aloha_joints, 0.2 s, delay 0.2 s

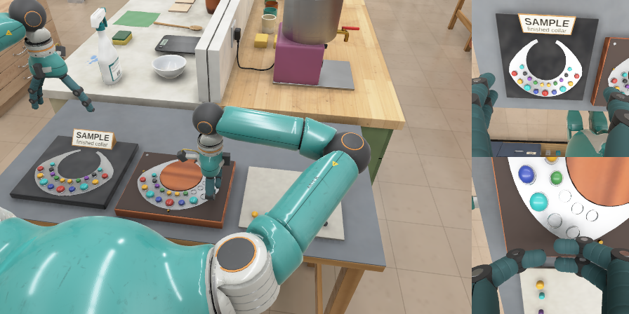R joints 113 64 -66 124 101 -93 82, 405 -113 67, 1 0 -100, 100 8 1, 8, tips 0 -13 127, 12 12 129, -12 12 128. L joints 142 84 -88 92 -65 105 -50, 500 304 231, 0 0 -100, 0 -100 0, 126, tips 0 75 145, 12 -74 147, -12 -74 147. Torso joints 372. Base. Camera -206 -265 757, 73 11 -67, 15 -99 0
[2.475, 1.463, -1.538, 1.604, -1.143, 1.834, -0.868, 1.00, 0.000, 0.075, 0.145, 0.012, -0.074, 0.147, -0.012, -0.074, 0.147, 1.975, 1.109, -1.159, 2.167, 1.759, -1.629, 1.439, 0.06, 0.000, -0.013, 0.127, 0.012, 0.012, 0.129, -0.012, 0.012, 0.128, 0.372, 0.000, 0.000, 0.000]

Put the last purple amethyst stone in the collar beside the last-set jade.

[2.474, 1.462, -1.539, 1.604, -1.143, 1.833, -0.868, 1.00, 0.000, 0.075, 0.145, 0.012, -0.074, 0.147, -0.012, -0.074, 0.147, 1.830, 1.464, -1.071, 2.267, 1.795, -1.609, 0.889, 0.13, 0.000, -0.018, 0.130, 0.012, 0.016, 0.131, -0.012, 0.016, 0.131, 0.372, 0.000, 0.000, 0.000]
